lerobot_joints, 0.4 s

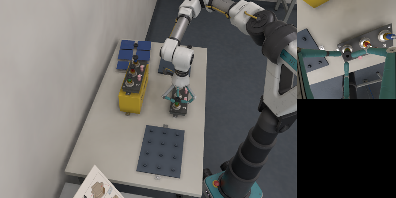R joints 48 84 -73 129 -109 73 38, 282 -316 64, 0 0 -100, -99 -14 0, 33, tips 0 -24 167, 18 12 164, -20 12 168. Torso joints 478. Base. Camera 743 461 1063, -25 -63 -74, -94 35 2
{"j1.pos": 48.0, "j2.pos": 84.5, "j3.pos": -73.2, "j4.pos": 128.8, "j5.pos": -109.4, "j6.pos": 73.4, "j7.pos": 38.3, "grip.pos": 19, "thumb_x.pos": 0.0, "thumb_y.pos": -23.5, "thumb_z.pos": 167.2, "index_x.pos": 18.0, "index_y.pos": 12.3, "index_z.pos": 163.5, "middle_x.pos": -20.2, "middle_y.pos": 11.8, "middle_z.pos": 167.6, "t1.pos": 478.5, "forward.pos": 0.0, "left.pos": 0.0, "turn_left.pos": 0.0}

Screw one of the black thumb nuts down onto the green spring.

{"j1.pos": 47.1, "j2.pos": 85.0, "j3.pos": -73.1, "j4.pos": 128.0, "j5.pos": -109.4, "j6.pos": 72.0, "j7.pos": -24.3, "grip.pos": 25, "thumb_x.pos": 0.0, "thumb_y.pos": -23.5, "thumb_z.pos": 167.2, "index_x.pos": 34.9, "index_y.pos": 16.2, "index_z.pos": 175.8, "middle_x.pos": -19.9, "middle_y.pos": 12.1, "middle_z.pos": 167.5, "t1.pos": 478.2, "forward.pos": 0.0, "left.pos": -0.2, "turn_left.pos": 0.0}
